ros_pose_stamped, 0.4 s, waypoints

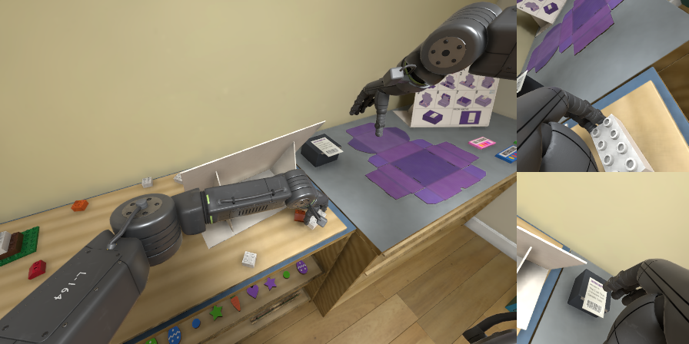R 503 -351 334, 0 0 -100, 100 0 0, 81, tips 13 -10 103, 18 89 104, 3 90 105, -11 90 102, -24 88 86. L 453 -255 59, 0 0 -100, -48 88 0, 58, tips 14 -7 105, 19 -78 107, 5 -77 105, -8 -34 52, -17 -33 47. Base. Head -12 43. Camera 135 -21 568, 72 -15 -68, -20 -98 0
right_pose: {position: {x: 0.5031, y: -0.3508, z: 0.3341}, orientation: {x: 0.707, y: 0.707, z: 0.002, w: 0.001}}
right_gripper: {position: 0.0806}
right_thumb: {thumb_x: 0.0125, thumb_y: -0.0104, thumb_z: 0.1033}
right_index: {index_x: 0.0177, index_y: 0.0890, index_z: 0.1043}
right_middle: {middle_x: 0.0033, middle_y: 0.0896, middle_z: 0.1053}
right_ring: {ring_x: -0.0105, ring_y: 0.0899, ring_z: 0.1022}
right_little: {little_x: -0.0237, little_y: 0.0878, little_z: 0.0858}
left_pose: {position: {x: 0.4526, y: -0.2546, z: 0.0590}, orientation: {x: -0.245, y: 0.969, z: -0.001, w: 0.001}}
left_gripper: {position: 0.0581}
left_thumb: {thumb_x: 0.0136, thumb_y: -0.0065, thumb_z: 0.1049}
left_index: {index_x: 0.0191, index_y: -0.0780, index_z: 0.1071}
left_middle: {middle_x: 0.0051, middle_y: -0.0765, middle_z: 0.1051}
left_ring: {ring_x: -0.0083, ring_y: -0.0340, ring_z: 0.0524}
left_little: {little_x: -0.0175, little_y: -0.0330, little_z: 0.0473}
base: {forward: 0.0000, left: 0.0000, turn_left: 0.000}
head: {pan: -0.204, tilt: 0.743}

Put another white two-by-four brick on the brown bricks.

right_pose: {position: {x: 0.5032, y: -0.3501, z: 0.3343}, orientation: {x: 0.707, y: 0.707, z: 0.000, w: -0.001}}
left_pose: {position: {x: 0.4393, y: -0.1376, z: 0.0935}, orientation: {x: -0.348, y: 0.937, z: -0.003, w: -0.001}}
left_gripper: {position: 0.0437}
left_thumb: {thumb_x: 0.0136, thumb_y: -0.0347, thumb_z: 0.1000}
left_index: {index_x: 0.0192, index_y: -0.0683, index_z: 0.1081}
left_middle: {middle_x: 0.0052, middle_y: -0.0558, middle_z: 0.1011}
left_ring: {ring_x: -0.0083, ring_y: -0.0340, ring_z: 0.0495}
left_little: {little_x: -0.0175, little_y: -0.0330, little_z: 0.0451}
base: {forward: -0.0001, left: -0.0001, turn_left: -0.001}
